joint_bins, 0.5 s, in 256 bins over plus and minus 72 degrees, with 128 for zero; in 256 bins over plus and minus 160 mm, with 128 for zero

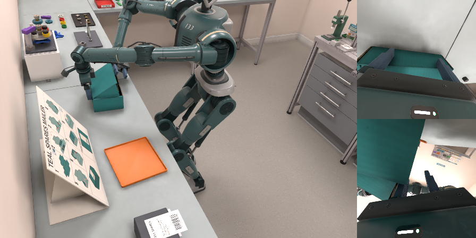R joints 89 41 -135 95 -137 -54 -4, 425 -49 92, 1 100 1, -86 2 -51, 41. L joints 90 -4 -114 33 -59 76 32, 595 1 58, -8 -16 -98, -1 -99 16, 110. Torso joints 351. Base. Camera 612 1273 915, -28 -71 -64, -95 31 8

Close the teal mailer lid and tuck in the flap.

144 140 129 151 131 152 142 68 142 132 132 133 131 139 130 148 127 128 128 128
